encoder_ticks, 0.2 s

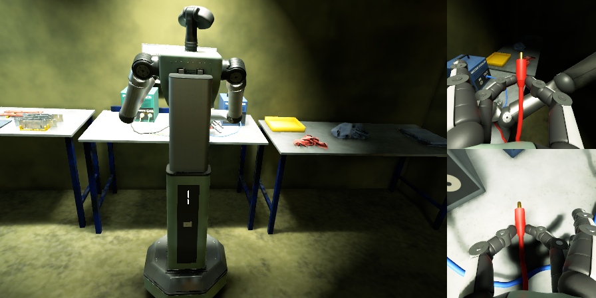R joints 26 12 -53 75 45 -74 131, 641 -182 894, 51 -37 -78, -59 -80 0, 10, tips 0 -16 144, 23 84 142, 0 12 145, -23 89 140. L joints 16 22 -17 143 -65 -18 154, 384 -72 1286, 27 -95 -18, -96 -26 -7, 10, tips 0 14 144, 23 -88 140, 0 -14 146, -23 -86 142. Torso joints 906. Base. Camera -1480 21 1669, 90 -13 -41, -11 -99 7
2343,2185,1447,2899,2565,1207,3538,10,0,-16,144,23,84,142,0,12,145,-23,89,140,2236,2300,1850,3680,1304,1841,3801,10,0,14,144,23,-88,140,0,-14,146,-23,-86,142,906,0,0,2048

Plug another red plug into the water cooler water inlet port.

2347,2188,1443,2903,2563,1200,3544,0,0,-3,139,23,77,145,0,-5,138,-23,86,142,2236,2301,1850,3680,1304,1841,3801,0,0,-11,132,23,-88,141,0,25,121,-23,-88,140,906,0,0,2048
